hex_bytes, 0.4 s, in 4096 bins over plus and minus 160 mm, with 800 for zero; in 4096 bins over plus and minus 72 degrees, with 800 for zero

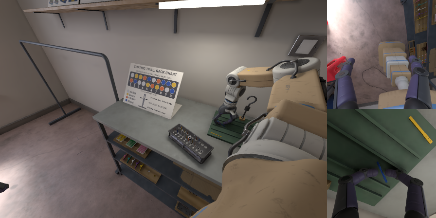R 351 504 528, 0 100 0, -100 0 -2, 14, tips 0 -15 130, 0 15 131. L -392 276 51, 0 100 0, 71 0 71, 126, tips 0 75 146, 0 -74 147. Base. Head -45 36. Camera 1334, 0 59 81, 100 0 0

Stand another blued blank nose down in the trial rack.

80380180C800800800F578008327FF8007BF7F8800800800800800800000800800800800800800800800800800800
